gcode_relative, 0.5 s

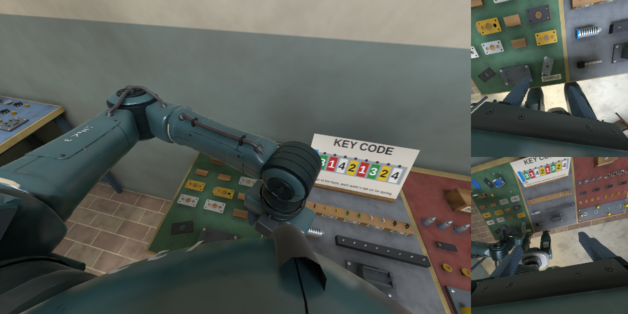R 336 -245 1371, 0 0 -100, 0 -100 0, 110. L 268 -14 1010, 0 0 -100, -40 -92 0, 73. Base. Head 14 48. Camera 106 19 1410, 65 16 -74, 24 -97 0

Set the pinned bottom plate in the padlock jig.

T2 G91 G1 X0.7 Y4.9 Z-81.8 A0.1 B0.1 C0.5 S44.1
